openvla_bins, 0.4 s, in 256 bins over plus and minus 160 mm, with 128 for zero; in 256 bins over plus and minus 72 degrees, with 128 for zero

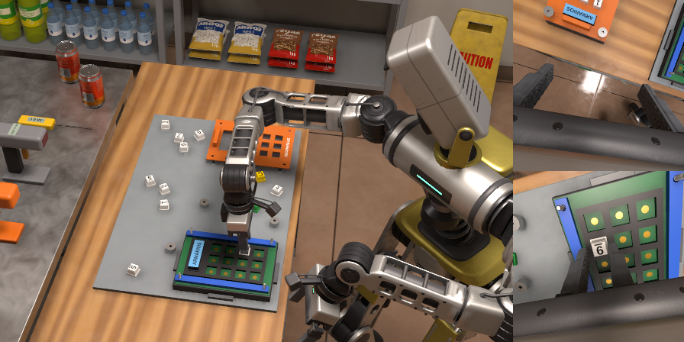R -27 166 1812, 9 72 69, -13 69 -71, 25. L 77 294 1468, -46 62 63, 3 -70 71, 110. Base. Camera 1472, 3 -71 -70

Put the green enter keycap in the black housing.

135 89 151 129 133 139 79 128 128 128 128 128 128 255 128 128 128
